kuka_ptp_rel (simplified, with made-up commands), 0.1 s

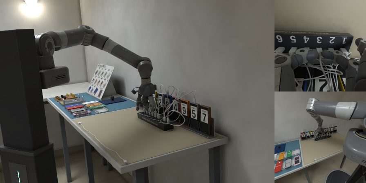R joints -8 81 -57 87 -80 -67 69, 597 -293 62, 6 1 -100, 59 81 4, 7, tips 0 -17 159, 30 96 176, 0 14 163, -30 96 176. Torso joints 968. Base. Camera -991 -1081 537, 86 47 -19, 46 -88 -7

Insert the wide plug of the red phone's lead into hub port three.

PTP_REL {A1 -0.15, A2 -0.14, A3 -0.35, A4 0.12, A5 0.08, A6 -0.41, A7 0.19}
GRIP(3.1)
SET_thumb({thumb_x 0.0, thumb_y -7.6, thumb_z 3.6})
SET_index({index_x 0.0, index_y 6.3, index_z -4.0})
SET_middle({middle_x 0.0, middle_y 11.4, middle_z 5.7})
SET_ring({ring_x 0.0, ring_y 3.1, ring_z -2.3})
